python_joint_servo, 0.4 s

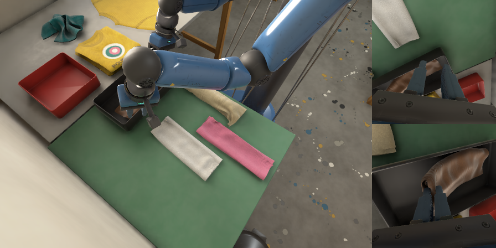R joints -20 -6 117 3 -87 83, 448 -68 889, 36 19 -91, 81 43 40, 10. L joints -3 23 96 13 -108 -91, 589 143 970, 17 -22 -96, 97 -13 20, 30. Torso joints 715. Base. Camera 601 495 1503, -21 -42 -88, -91 42 1
right.servo_j([-0.354, -0.109, 2.043, 0.050, -1.521, 1.450])
right.gripper.move(0.010)
left.servo_j([-0.051, 0.405, 1.680, 0.223, -1.890, -1.581])
left.gripper.move(0.030)
torso.move(0.715)
base.move(0.000, 0.000, 0.000)

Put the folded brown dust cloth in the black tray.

right.servo_j([-0.350, -0.139, 2.012, 0.048, -1.519, 1.444])
right.gripper.move(0.008)
left.servo_j([-0.107, 0.475, 1.538, 0.183, -1.856, -1.814])
